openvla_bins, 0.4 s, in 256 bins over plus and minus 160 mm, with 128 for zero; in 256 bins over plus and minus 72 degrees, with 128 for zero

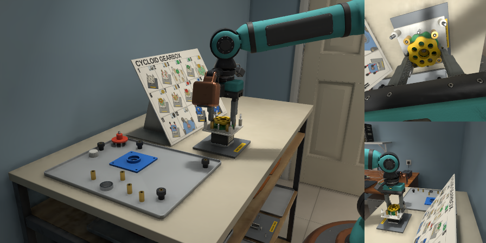R 121 -10 962, 0 95 32, 86 16 -48, 61. Base. Camera 399, 0 -95 -32

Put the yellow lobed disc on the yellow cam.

128 132 129 128 128 128 137 128 128 128
